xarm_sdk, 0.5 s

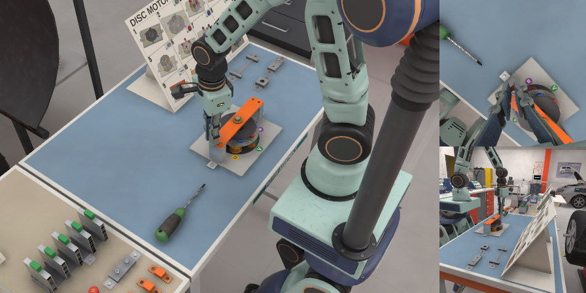R 359 13 97, 0 0 -100, 87 -49 0, 9. Base. Camera -149 731 1039, 37 -55 -75, -82 -57 1
arm.set_servo_cartesian([359.2, 13.0, 96.6, -180.0, 0.2, 60.8])
arm.set_gripper_position(57)
base.move(0.0, 0.0, 0.0)

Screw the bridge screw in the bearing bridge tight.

arm.set_servo_cartesian([363.4, 5.4, 96.0, -179.9, -0.1, -1.3])
arm.set_gripper_position(0)
base.move(-0.1, -0.2, 0.0)
